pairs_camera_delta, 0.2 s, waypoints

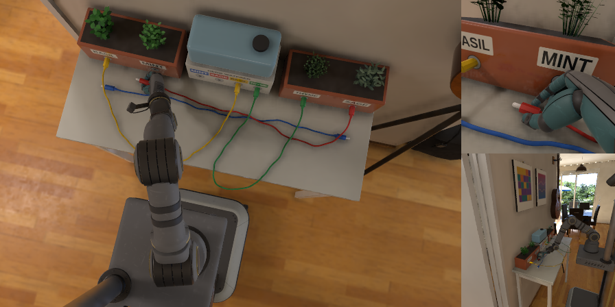R -267 -226 1162, -57 -20 80, 33 -94 0, 7, tips 14 25 104, 13 52 105, 5 36 62. Base. Camera 1138, 2 -14 -99

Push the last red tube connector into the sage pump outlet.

position x=+0 y=+0 z=+0 rotation rx=+0.0 ry=+0.1 rz=-0.3 grip=-4 thumb thumb_x=-1 thumb_y=+3 thumb_z=+0 index index_x=+1 index_y=-4 index_z=+0 middle middle_x=+0 middle_y=+0 middle_z=+0 | base forward=+0 left=+0 turn_left=+0.0
